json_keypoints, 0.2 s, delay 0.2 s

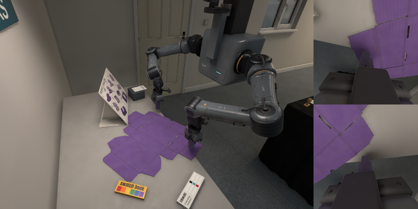R 346 -212 43, 0 0 -100, 0 -100 0, 0. L 345 218 43, -1 0 -100, 0 -100 0, 0. Base. Camera 825 726 760, -38 -75 -55, -90 44 2
{"right": {"points": [345.9, -212.9, 162.5, 345.6, -202.5, 42.6, 345.7, -222.5, 42.5]}, "left": {"points": [346.1, 217.8, 162.8, 345.4, 208.1, 42.7, 345.4, 228.1, 42.8]}, "base": [0.0, 0.0, 0.000]}

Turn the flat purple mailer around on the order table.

{"right": {"points": [377.1, -210.7, 162.4, 385.8, -182.1, 42.4, 382.1, -242.0, 42.9]}, "left": {"points": [348.6, 180.8, 162.4, 347.2, 164.8, 43.0, 347.8, 185.1, 42.0]}, "base": [0.0, -0.1, 0.000]}
